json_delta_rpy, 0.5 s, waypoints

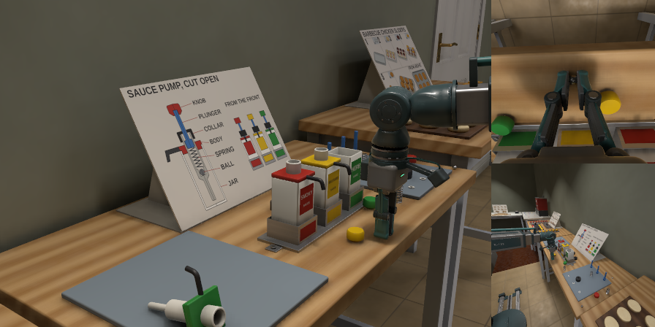R 560 111 17, 0 0 -100, 1 100 0, 10. Base. Camera 225 993 425, 57 -77 -29, -80 -59 -1

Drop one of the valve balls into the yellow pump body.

{"arm": {"position": {"x": 36.5, "y": 0.6, "z": 119.5}, "grip": 0.00}, "base": {"forward": 0.0, "left": 0.3, "turn_left": 0.0}}
